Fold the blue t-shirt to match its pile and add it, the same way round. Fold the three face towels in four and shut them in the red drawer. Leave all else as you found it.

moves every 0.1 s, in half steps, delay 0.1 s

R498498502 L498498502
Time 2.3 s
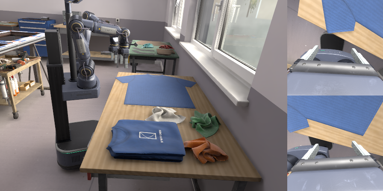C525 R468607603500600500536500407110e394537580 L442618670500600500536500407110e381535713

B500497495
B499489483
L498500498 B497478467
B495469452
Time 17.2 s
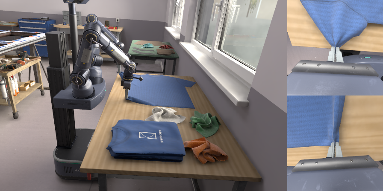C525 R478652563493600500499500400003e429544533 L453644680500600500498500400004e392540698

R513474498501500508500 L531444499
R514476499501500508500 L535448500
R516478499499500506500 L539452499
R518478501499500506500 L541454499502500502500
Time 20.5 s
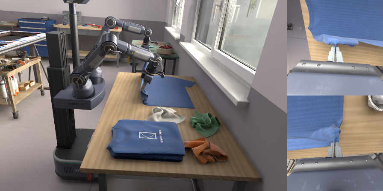C525 R504637560467594500498500400003e453557536 L511613679497600500499500400004e435540677

R524506500501500506500 L557516500
R525508498499500506500 L555520500
R522510500499500506500 L553522501500500500500
R522510500499500506500 L551526501
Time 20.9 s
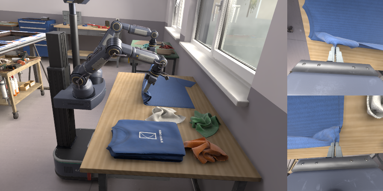C525 R510638559462592501498500400003e459563539 L524616679496600500499500400004e448547674

R522512500501500506500 L549528501
R520514500501500506500 L547532500
R518514499499500506500 L545536498
R518514499499500506500 L543538500
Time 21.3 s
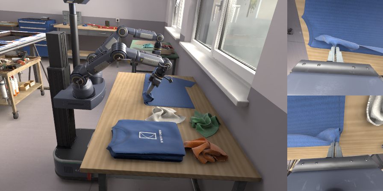C525 R515641559457590501498500400003e466569541 L535623678496600500498500400004e459556672

R516518499501500508500 L540540501500500500500
R514520500501500508500 L536542500
R514520500499500506500 L533546500
R512520500499498506500 L531550499
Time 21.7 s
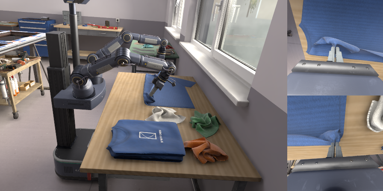C525 R520646559451587501498500400003e473579545 L545633678495600500498500400004e471569671

R511522498501498506500 L526550501
R508522499501500506500 L520552500500500500500
R504524499499500508500 L514554500
R504524501499500508500 L510554500
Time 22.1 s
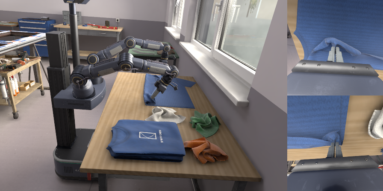C525 R522650559448585501498500400003e476586548 L551644678495600500498500400004e475576671

R502524500499500506500 L508556499500500500500
R500520500499500504500 L504546499
R498514500501500504500e509524518 L502532498
R498506500e507516519 L498516500
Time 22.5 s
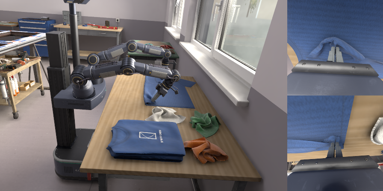C525 R524655559444583500499500400003e479593550 L553655678495600500498500400004e479583671

R498502500500500500500e504508509
hold
hold
hold
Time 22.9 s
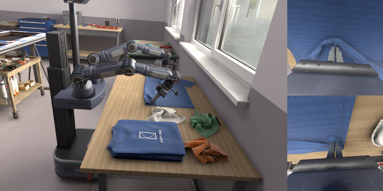C525 R524656559443582501498500400003e480594552 L553658678495600500498500400004e479583671

hold
hold
R494494499 L494486501
R492488499 L488470500
R488482500500500498500 L480454500
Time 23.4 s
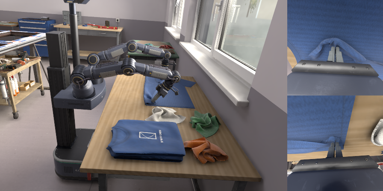C525 R523655559443582501498500400003e480593552 L552656678495600500499500400004e479583671

R486478500 L474444499
R482474499500500498500 L468440498
R482476499500500498500 L465442500
R482476499 L465446500
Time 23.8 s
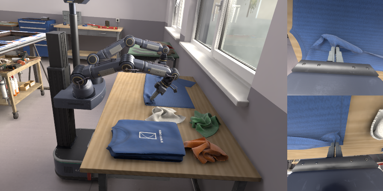C525 R520651559444583501498500400003e477587550 L547644678495600500498500400004e473573671

R482478499500500498500 L463450502
R480478498 L462452499
R478480498498500498500 L460456499
R478480498 L457456500502500502500
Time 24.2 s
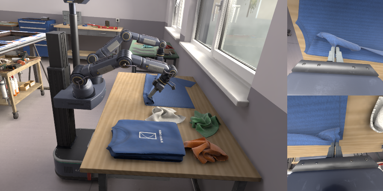C525 R517646559445583501498500400003e474580547 L539634678495600500498500400004e466562672

R476480500500500498500 L455458502e468468494
R476480500 L451458499499500504500
R474480497 L447460499
R474480499 L445462500500500502500
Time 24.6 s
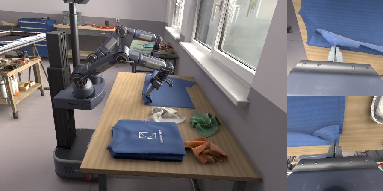C525 R511642558446584501498500400003e468572545 L528624678493600500499500400004e454552672

R472482499 L443464500500500502500
R470486499 L443470502
R468490498 L441476502501500504500
R464494500500500502500 L437480499
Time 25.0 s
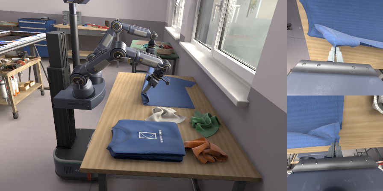C525 R506639558446584501498500400003e465567543 L517618679492600500499500400004e446546674

R460496499 L431484500499500506500
R453498500501500504500 L427488499499500506500
R455498500501500504500 L431492500501500506500
R470498499499500504500 L455496500501500506500
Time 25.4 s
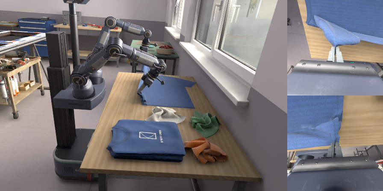C525 R497639558444583501498500400003e459562541 L503615679489599500499500400004e434540678

R490500500499500506500 L486502500499500506500
R508504499 L518512499499500506500
R519508497501500506500 L543522500501500506500
R525510496501500506500 L557530500
